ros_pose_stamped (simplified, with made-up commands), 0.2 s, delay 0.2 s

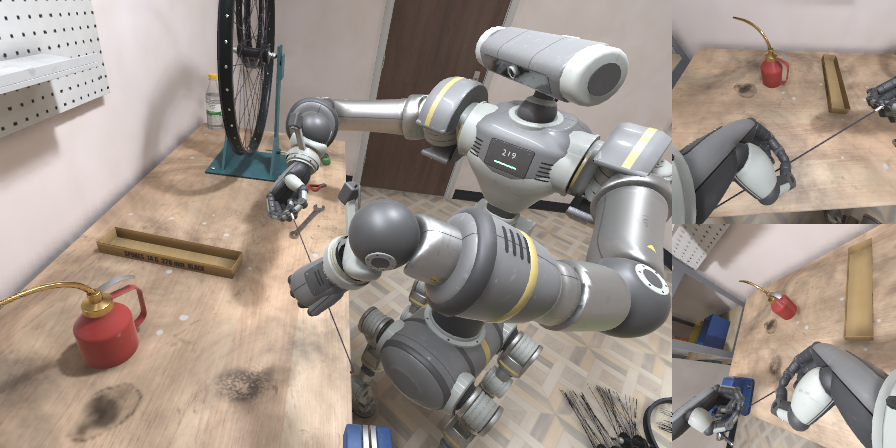R 601 -176 1085, 37 90 -25, 64 -44 -64, 0, tips 15 31 90, 16 44 92, 5 36 58, -8 34 52, -18 34 46. L 644 -54 1046, -59 -32 -74, -79 42 45, 0, tips 14 -33 90, 16 -43 91, 6 -37 57, -8 -34 51, -18 -34 47. Camera 938 215 1413, -64 -55 -54, -71 69 13
right_pose: {position: {x: 0.6014, y: -0.1763, z: 1.0853}, orientation: {x: -0.769, y: -0.182, z: -0.357, w: 0.499}}
right_gripper: {position: 0.0000}
right_thumb: {thumb_x: 0.0146, thumb_y: 0.0307, thumb_z: 0.0905}
right_index: {index_x: 0.0161, index_y: 0.0445, index_z: 0.0918}
right_middle: {middle_x: 0.0049, middle_y: 0.0365, middle_z: 0.0584}
right_ring: {ring_x: -0.0083, ring_y: 0.0342, ring_z: 0.0516}
right_little: {little_x: -0.0181, little_y: 0.0340, little_z: 0.0464}
left_pose: {position: {x: 0.6442, y: -0.0543, z: 1.0455}, orientation: {x: 0.538, y: -0.763, z: -0.042, w: 0.357}}
left_gripper: {position: 0.0000}
left_thumb: {thumb_x: 0.0143, thumb_y: -0.0330, thumb_z: 0.0905}
left_index: {index_x: 0.0160, index_y: -0.0429, index_z: 0.0914}
left_middle: {middle_x: 0.0055, middle_y: -0.0366, middle_z: 0.0574}
left_ring: {ring_x: -0.0082, ring_y: -0.0344, ring_z: 0.0509}
left_little: {little_x: -0.0181, little_y: -0.0339, little_z: 0.0465}

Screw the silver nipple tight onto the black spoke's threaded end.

right_pose: {position: {x: 0.5983, y: -0.1745, z: 1.0861}, orientation: {x: -0.772, y: 0.162, z: -0.111, w: 0.605}}
right_gripper: {position: 0.0005}
right_thumb: {thumb_x: 0.0150, thumb_y: 0.0337, thumb_z: 0.0890}
right_index: {index_x: 0.0166, index_y: 0.0415, index_z: 0.0902}
right_middle: {middle_x: 0.0049, middle_y: 0.0372, middle_z: 0.0578}
right_ring: {ring_x: -0.0083, ring_y: 0.0349, ring_z: 0.0509}
right_little: {little_x: -0.0179, little_y: 0.0340, little_z: 0.0463}
left_pose: {position: {x: 0.6445, y: -0.0542, z: 1.0454}, orientation: {x: 0.538, y: -0.763, z: -0.042, w: 0.357}}
left_thumb: {thumb_x: 0.0143, thumb_y: -0.0350, thumb_z: 0.0885}
left_index: {index_x: 0.0170, index_y: -0.0409, index_z: 0.0904}
left_ring: {ring_x: -0.0083, ring_y: -0.0346, ring_z: 0.0511}
left_little: {little_x: -0.0179, little_y: -0.0339, little_z: 0.0465}
